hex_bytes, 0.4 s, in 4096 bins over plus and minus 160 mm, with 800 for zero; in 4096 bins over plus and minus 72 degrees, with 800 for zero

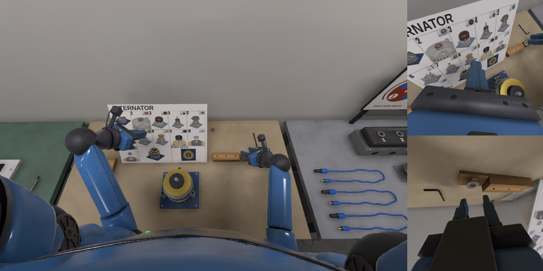R 208 785 404, -30 74 60, -90 0 -44, 34. L -230 582 376, 42 71 56, 80 -1 -60, 0. Base. Camera 849, 0 84 54, 100 0 0

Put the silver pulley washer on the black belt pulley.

8E980A910800800800A45800800800800800800FF7800800800
